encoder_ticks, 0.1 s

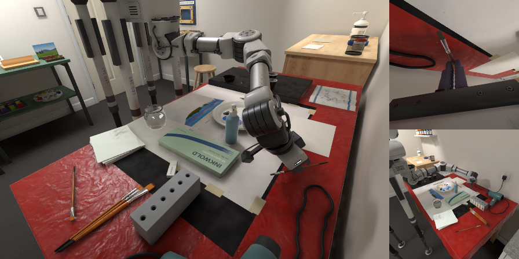R joints -12 94 104 76 116 95 -118, 875 -141 34, 36 50 -79, -81 59 0, 5. Torso joints 525. Base. Camera 913 -589 417, -56 61 -56, 76 65 -4
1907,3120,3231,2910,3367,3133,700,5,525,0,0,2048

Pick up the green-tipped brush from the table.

1964,3099,3217,2782,3324,3220,600,0,525,0,0,2048
